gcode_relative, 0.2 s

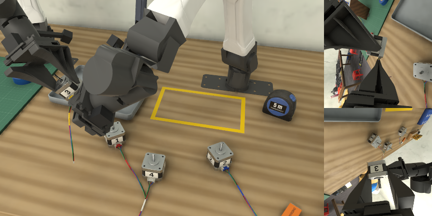R 336 -58 137, 41 65 -64, -28 76 59, 42. L 370 -31 127, 4 -82 -57, -24 54 -81, 1. Camera 797 250 509, -75 -17 -64, -22 97 0

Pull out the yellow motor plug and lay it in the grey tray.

T1 G91 G1 X0.0 Y0.0 Z0.0 A0.0 B0.0 C0.0 S31.6
T2 G91 G1 X0.0 Y0.0 Z0.0 A0.0 B0.0 C0.0 S0.0
